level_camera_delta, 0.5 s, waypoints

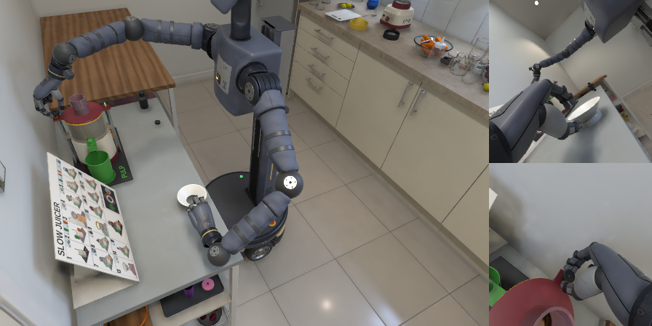R -679 705 974, 0 100 0, -82 0 -57, 20, tips 15 29 125, 24 62 126, 6 64 125, -10 40 65, -21 40 59. L -129 915 708, -36 59 72, 26 81 -53, 30, tips 15 -24 124, 23 -69 126, 6 -69 125, -10 -40 66, -21 -39 60. Base. Camera 1718, 3 69 72, 100 -4 0

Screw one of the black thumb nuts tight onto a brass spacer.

R499500499500541501482t503533487i498484494m499485493r500500494l501501496 L500500500500500500499t500500499m500500500r500500500l500500501 B500500500
